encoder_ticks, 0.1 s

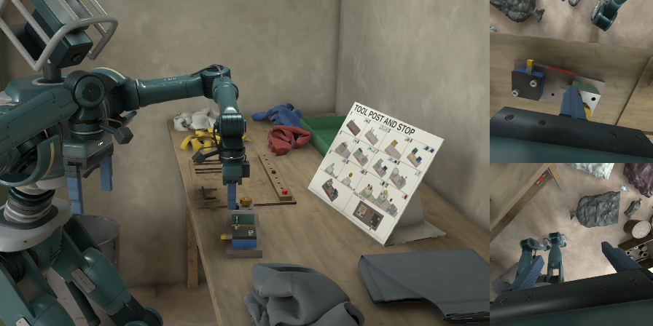R joints 135 81 -102 127 -64 111 -130, 290 -331 1058, 0 0 -100, 0 -100 0, 110. L joints 98 30 -102 101 -85 81 -93, 447 95 886, 0 0 -100, -30 95 0, 0. Torso joints 329. Base. Camera 857 -1369 1519, -24 92 -32, 97 25 0
3585,2973,890,3496,1324,3316,574,110,3167,2388,883,3198,1086,2966,995,0,329,0,0,2048

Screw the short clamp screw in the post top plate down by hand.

3586,2972,891,3494,1325,3317,573,110,3179,2395,883,3194,1098,2973,1171,0,328,0,0,2048
